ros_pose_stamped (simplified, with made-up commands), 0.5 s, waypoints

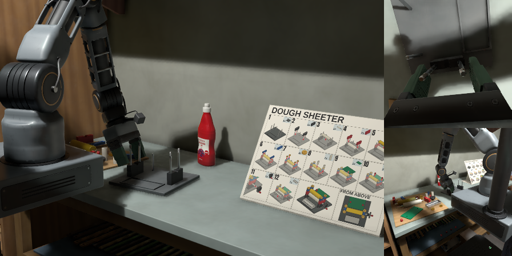R 405 45 60, 8 -43 -90, -98 -17 0, 71. Base. Camera -605 -1067 483, 74 64 -22, 66 -75 0
pose: {position: {x: 0.4048, y: 0.0447, z: 0.0603}, orientation: {x: 0.747, y: -0.626, z: 0.173, w: 0.143}}
gripper: {position: 0.0710}
base: {forward: 0.0000, left: 0.0000, turn_left: 0.000}

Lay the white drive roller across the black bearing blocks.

pose: {position: {x: 0.4069, y: 0.0830, z: 0.1192}, orientation: {x: 0.740, y: -0.643, z: 0.150, w: 0.125}}
gripper: {position: 0.0460}
